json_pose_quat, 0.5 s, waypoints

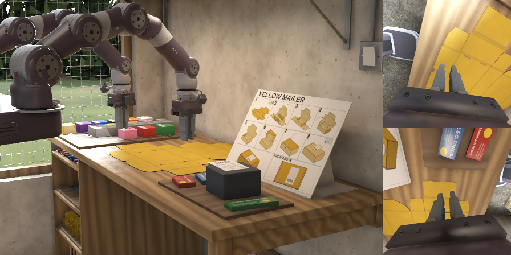R 585 -176 978, 1 0 -100, -100 -1 -1, 17. L 583 181 970, -1 -1 -100, 100 0 -1, 15. Base. Camera -586 -1463 1316, 67 72 -17, 73 -68 0
{"right": {"position": [0.585, -0.176, 0.978], "rotation": [0.003, -0.710, 0.704, -0.002], "gripper": 0.017}, "left": {"position": [0.583, 0.181, 0.970], "rotation": [0.001, 0.706, 0.708, -0.006], "gripper": 0.015}, "base": [0.000, 0.000, 0.000]}

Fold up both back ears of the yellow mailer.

{"right": {"position": [0.586, -0.174, 0.978], "rotation": [0.002, -0.710, 0.704, -0.001]}, "left": {"position": [0.583, 0.182, 0.970]}, "base": [0.107, 0.105, -0.129]}
